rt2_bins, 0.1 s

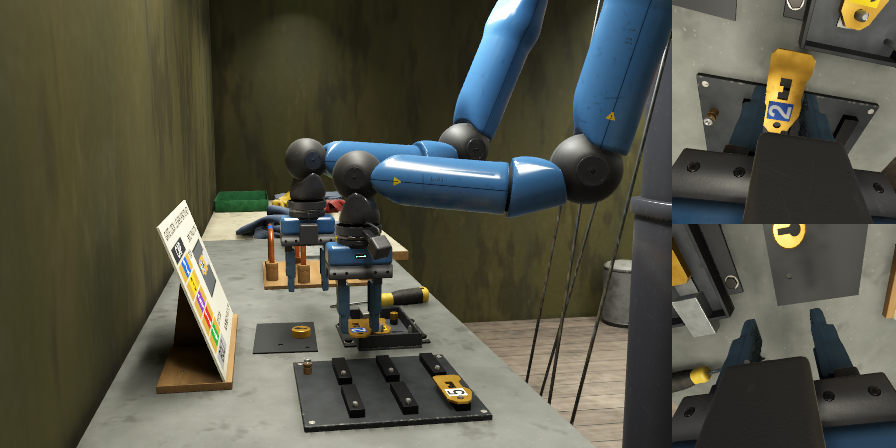R 526 -107 77, 0 0 -100, 100 -1 0, 50. L 467 99 61, 0 0 -100, -100 1 0, 35. Base. Camera 625 1065 356, -13 -98 -14, -99 13 -1

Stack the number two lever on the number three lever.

0 128 128 128 128 128 128 120 120 111 128 128 128 128 254 128 128 128
